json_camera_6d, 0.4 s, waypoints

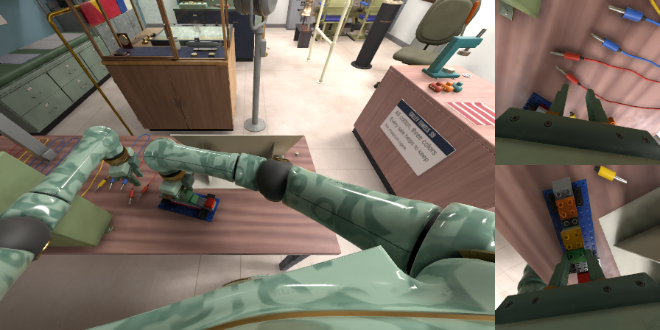R -214 101 582, 0 62 79, 25 -76 60, 30. L -430 55 648, 0 62 79, -20 -77 61, 33. Base. Camera 614, 0 -62 -79
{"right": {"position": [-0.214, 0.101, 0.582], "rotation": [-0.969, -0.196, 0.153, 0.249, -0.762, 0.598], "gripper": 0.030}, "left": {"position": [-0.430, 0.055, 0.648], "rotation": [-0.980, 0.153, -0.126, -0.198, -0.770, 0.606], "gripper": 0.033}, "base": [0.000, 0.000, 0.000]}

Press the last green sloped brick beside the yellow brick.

{"right": {"position": [-0.214, 0.108, 0.592], "rotation": [-0.969, -0.196, 0.153, 0.248, -0.762, 0.598], "gripper": 0.000}, "left": {"position": [-0.430, 0.055, 0.649], "rotation": [-0.982, 0.146, -0.119, -0.189, -0.771, 0.608], "gripper": 0.033}, "base": [0.000, 0.000, 0.000]}
